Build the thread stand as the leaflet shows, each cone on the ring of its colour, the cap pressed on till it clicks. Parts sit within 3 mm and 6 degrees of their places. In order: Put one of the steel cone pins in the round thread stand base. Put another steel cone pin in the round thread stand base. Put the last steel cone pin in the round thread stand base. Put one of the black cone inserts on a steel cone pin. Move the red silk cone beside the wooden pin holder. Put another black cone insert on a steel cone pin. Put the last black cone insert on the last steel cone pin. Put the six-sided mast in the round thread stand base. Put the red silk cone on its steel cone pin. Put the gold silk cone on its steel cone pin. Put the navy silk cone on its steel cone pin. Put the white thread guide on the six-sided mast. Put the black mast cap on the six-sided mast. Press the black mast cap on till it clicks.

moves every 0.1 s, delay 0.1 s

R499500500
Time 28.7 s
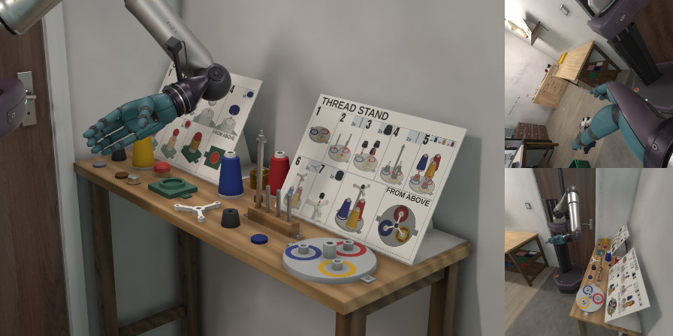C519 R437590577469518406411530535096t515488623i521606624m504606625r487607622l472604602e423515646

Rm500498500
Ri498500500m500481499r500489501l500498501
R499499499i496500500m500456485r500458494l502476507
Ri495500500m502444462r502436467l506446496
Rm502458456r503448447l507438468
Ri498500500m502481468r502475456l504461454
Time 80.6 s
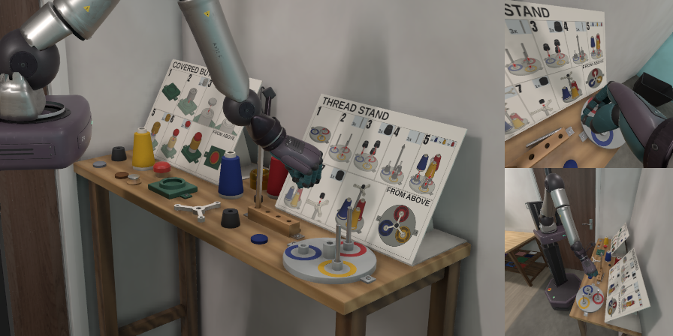C519 R528632620511592538596500471000t516536624i517549624m507543566r490541558l479538555e462504601

R496497477500514499500
R496497478500514500500
R496497478501514500500
R496498477501515500500
R496498477501515499500
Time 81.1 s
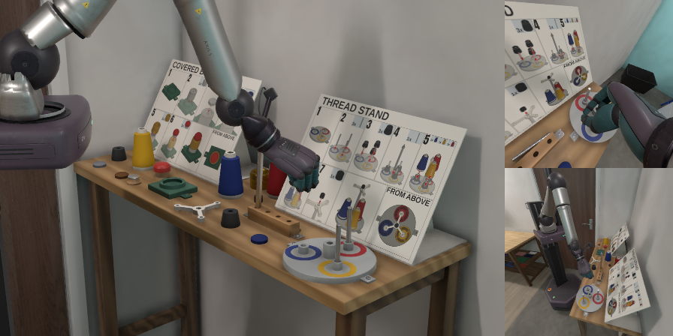C519 R527631612519591536589500454000t516536624i517549624m507543566r490541558l479538555e460503605

R497498477501514499500
R496498479501513499500
R497499480501512500500
R497502484500510500500
R498505488500507500500
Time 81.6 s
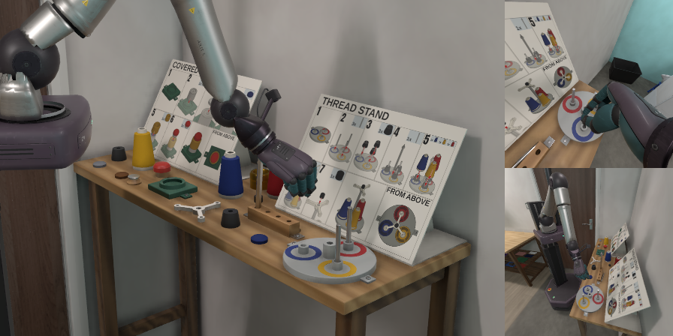C519 R526631604526591534579500439000t516536624i517549624m507543566r490541558l479538555e459503608

R498507493
R499506496
R499503498500501500500
hold
hold
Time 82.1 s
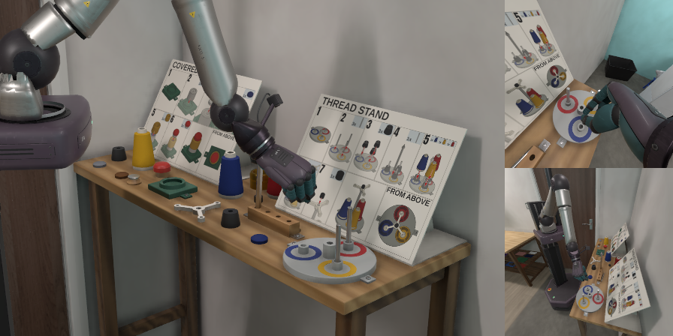C519 R526633601527591532576500435000t516536624i517549624m507543566r490541558l479538555e460505609

hold
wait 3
Rt499497501i498512502m500500505r500499504l500500503
hold
hold
Rt500499500m500500502r500500502l500500501
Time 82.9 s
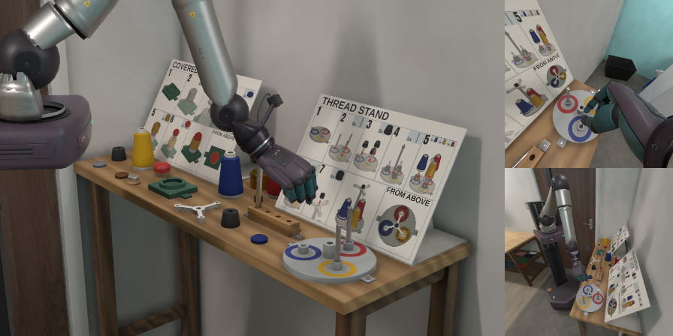C519 R526633601527591532576500435001t515534624i516557625m507543570r490540561l479538557e460505609

Ri500501500m500500502r500500502l500501501
Rr500500502
Rm499500502r500500502l501501501
Rr500500502l501500501
hold
Rr500501501l500500501
hold
R499500502500498500500t500505500i501495500
R499501507500495502500
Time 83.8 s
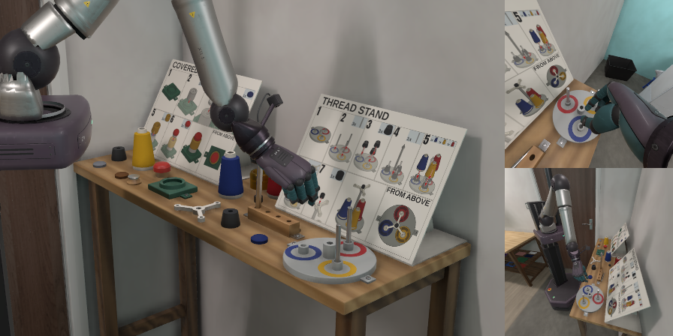C519 R526633601527591532576500435004t515533624i516560626m506543574r490540566l479539560e460505609

R499503513499490504500t500505500i500495500
R498504520499484506500t500505500i500495500
R497505525499480508500t500504500i500495500
R497506528499478508500t500504500
R497506530499477509500t500505499i501494498l500500499
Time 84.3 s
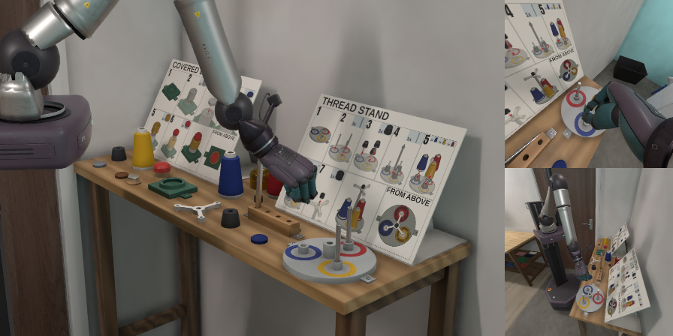C519 R525635608516593535586505449000t515540625i516553626m506543574r490540566l479539560e461504606

R497506531498477509500t501511496i502487496m501500498r500500498l500500498
R497506531498476509500t501511496m501500497r500500497l501500497
R496506531498476509500t500505498i501494498r500500497
R496506531499476509500t500504498i501495498m500500497r500500497l501501497
R497506531499477509500m500500497r500500497
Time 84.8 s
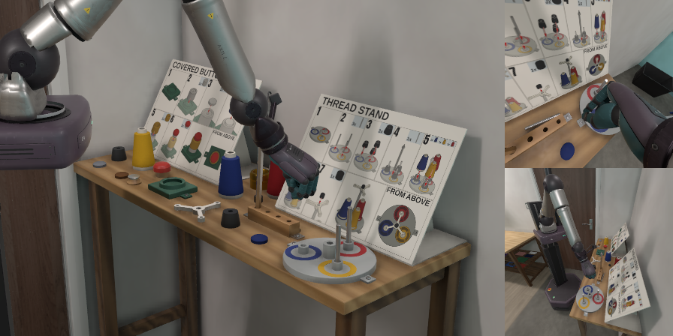C519 R523637620494594533596515477000t515541624i517552626m507543571r490540563l479539557e463505599

R497506531499477509500t500504498r500501498l500501498
R497506532499477509500i501496499
R497506532499476509500
R497506532499476509500
R497506532499476509500
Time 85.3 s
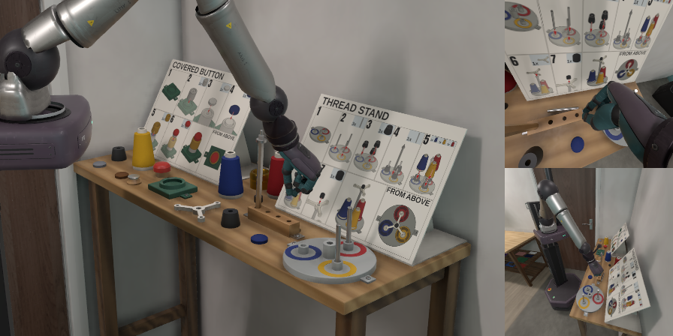C519 R522640633472592526596527507000t515541624i517552626m507543568r490541561l479540555e467511589

R497506532499477509500
R496506533499477509500
R496506532498477509500
R496509529499479508500
R497513525499482507500t500504499
